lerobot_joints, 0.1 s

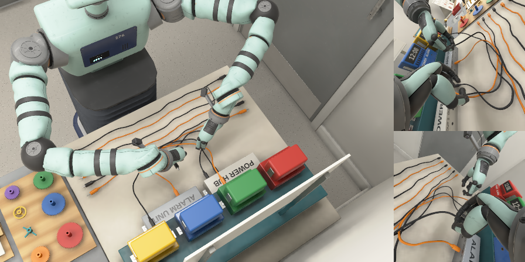R joints 90 40 -67 84 129 -75 -5, 507 11 119, -10 -3 -99, 6 100 -4, 0, tips 14 32 90, 16 44 92, 5 38 53. L joints 94 71 -85 113 108 -49 14, 493 136 100, 0 3 -100, -50 86 3, 7, tips 14 -25 90, 15 -54 91, 5 -36 63. Torso joints 219. Base. Camera 865 -222 1290, -32 27 -91, 51 86 8
{"right_j1.pos": 90.3, "right_j2.pos": 40.4, "right_j3.pos": -67.5, "right_j4.pos": 84.3, "right_j5.pos": 129.3, "right_j6.pos": -75.2, "right_j7.pos": -5.4, "right_grip.pos": 0, "right_thumb_x.pos": 14.5, "right_thumb_y.pos": 32.2, "right_thumb_z.pos": 90.3, "right_index_x.pos": 15.8, "right_index_y.pos": 43.9, "right_index_z.pos": 92.4, "right_middle_x.pos": 5.3, "right_middle_y.pos": 38.2, "right_middle_z.pos": 52.6, "left_j1.pos": 93.7, "left_j2.pos": 71.5, "left_j3.pos": -84.8, "left_j4.pos": 112.8, "left_j5.pos": 107.7, "left_j6.pos": -49.1, "left_j7.pos": 13.7, "left_grip.pos": 9, "left_thumb_x.pos": 14.5, "left_thumb_y.pos": -25.4, "left_thumb_z.pos": 90.5, "left_index_x.pos": 15.0, "left_index_y.pos": -53.7, "left_index_z.pos": 91.3, "left_middle_x.pos": 5.5, "left_middle_y.pos": -36.4, "left_middle_z.pos": 62.5, "t1.pos": 219.4, "forward.pos": 0.0, "left.pos": 0.0, "turn_left.pos": 0.0}

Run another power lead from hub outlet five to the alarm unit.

{"right_j1.pos": 86.8, "right_j2.pos": 36.3, "right_j3.pos": -68.3, "right_j4.pos": 79.8, "right_j5.pos": 125.0, "right_j6.pos": -72.4, "right_j7.pos": -8.6, "right_grip.pos": 0, "right_thumb_x.pos": 18.5, "right_thumb_y.pos": 53.3, "right_thumb_z.pos": 75.6, "right_index_x.pos": 21.0, "right_index_y.pos": 23.4, "right_index_z.pos": 74.3, "right_middle_x.pos": 5.3, "right_middle_y.pos": 38.3, "right_middle_z.pos": 52.6, "left_j1.pos": 93.2, "left_j2.pos": 81.4, "left_j3.pos": -87.0, "left_j4.pos": 121.2, "left_j5.pos": 98.3, "left_j6.pos": -47.9, "left_j7.pos": 29.1, "left_grip.pos": 9, "left_thumb_x.pos": 14.6, "left_thumb_y.pos": -25.5, "left_thumb_z.pos": 90.5, "left_index_x.pos": 14.8, "left_index_y.pos": -53.8, "left_index_z.pos": 91.4, "left_middle_x.pos": 5.5, "left_middle_y.pos": -36.4, "left_middle_z.pos": 62.7, "t1.pos": 219.2, "forward.pos": 0.1, "left.pos": 0.0, "turn_left.pos": 0.0}
